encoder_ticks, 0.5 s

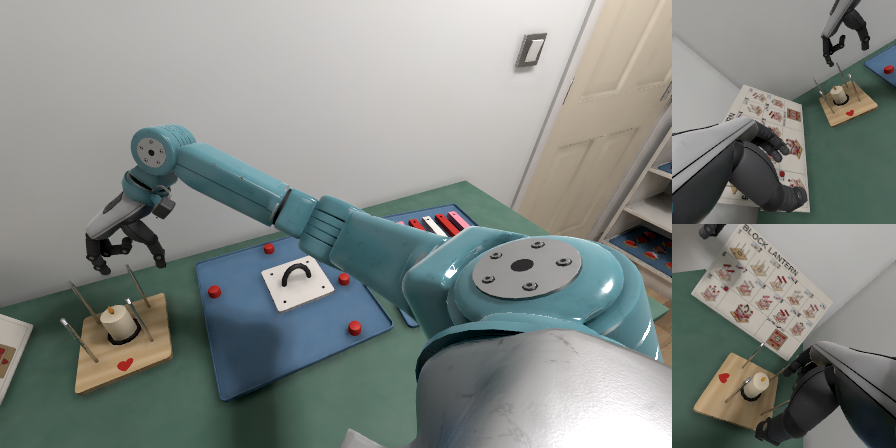R joints 65 32 -32 74 66 -80 -22, 624 -235 169, -2 4 -100, 73 68 2, 49, tips 15 3 124, 15 90 126, 6 43 74. L joints 74 24 -57 119 42 -106 61, 483 69 225, 0 0 -100, -99 16 0, 50, tips 15 -14 124, 21 -79 125, 4 -79 125. Torso joints 290. Base. Head -59 37. Camera 120 -75 559, 41 -68 -60, -86 -52 0
2788,2410,1683,2888,2796,1139,1802,49,15,3,124,15,90,126,6,43,74,2886,2319,1403,3403,2529,837,2747,50,15,-14,124,21,-79,125,4,-79,125,290,0,0,2048,1378,2471

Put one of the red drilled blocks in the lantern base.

2502,2640,1840,3215,2724,1214,2185,20,15,24,124,15,69,126,6,43,74,2887,2319,1403,3403,2528,836,2748,50,15,-14,124,21,-80,125,4,-79,125,290,0,0,2048,1379,2471
